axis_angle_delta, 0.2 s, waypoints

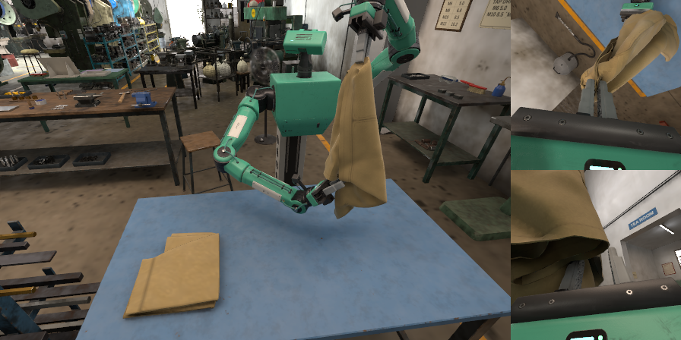R 732 -45 1095, 48 47 74, 70 -71 0, 36. L 664 -28 1448, 49 -22 -85, -43 78 -45, 6. Base. Camera 1361 -388 1564, -84 8 -54, 11 99 -1

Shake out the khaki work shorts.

right position: 0.1 0.2 1.7; rotation: -0.52 -0.56 -0.65 0.1
left position: 0.0 0.0 0.1; rotation: 0.37 -0.88 -0.30 0.2; gripper: 0.6
base: 0.0 0.0 0.0
